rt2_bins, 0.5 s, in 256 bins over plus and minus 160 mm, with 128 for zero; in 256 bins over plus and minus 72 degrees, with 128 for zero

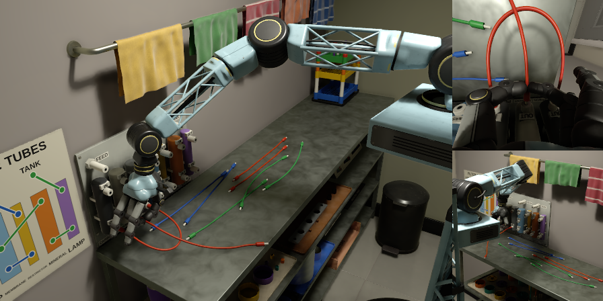R 683 606 90, 3 13 -99, -15 98 13, 0, tips 0 -13 158, 30 97 175, 0 10 160, -30 97 175. Base. Camera -221 1161 867, 62 -64 -46, -73 -68 -4

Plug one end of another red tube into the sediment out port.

0 138 129 127 129 121 128 255 128 128 128 128 128 128 128 128 128 128 128 128 128 128 128
